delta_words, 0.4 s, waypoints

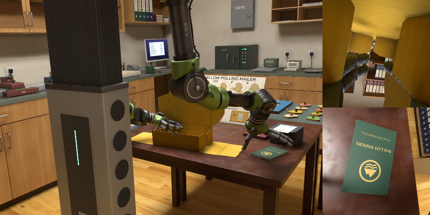R 429 460 1218, 45 88 14, 75 -29 -59, 126, tips 0 -103 127, 12 101 129, -12 101 130. L 70 430 1458, 82 24 -52, 52 8 85, 25, tips 0 22 145, 12 -20 146, -12 -20 147. Base. Camera 501, -1 21 98, 100 4 0

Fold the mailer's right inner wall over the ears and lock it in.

R left 8 down 18 away 1t500500500i500501500m500501499 L left 4 down 5 near 3 tipright 3 open 1t500499500i500498501m500500500 B500500500
